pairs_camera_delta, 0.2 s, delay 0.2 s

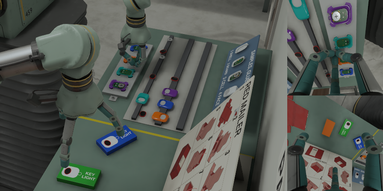R -132 86 994, -2 75 67, 36 -62 70, 142, tips 0 -82 147, 71 41 147, -71 41 147. L -25 -111 1490, -1 74 67, -100 2 -4, 5, tips 0 10 146, 9 -5 146, -10 -6 146. Camera 946, 2 -75 -66

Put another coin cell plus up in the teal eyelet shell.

R: position x=+0 y=+0 z=+0 rotation rx=+0.0 ry=+0.0 rz=+0.0 | L: position x=-24 y=+20 z=+2 rotation rx=-0.2 ry=-4.8 rz=-4.1 grip=-5 thumb thumb_x=+0 thumb_y=-5 thumb_z=-2 index index_x=-6 index_y=+2 index_z=-3 middle middle_x=+6 middle_y=+3 middle_z=-3
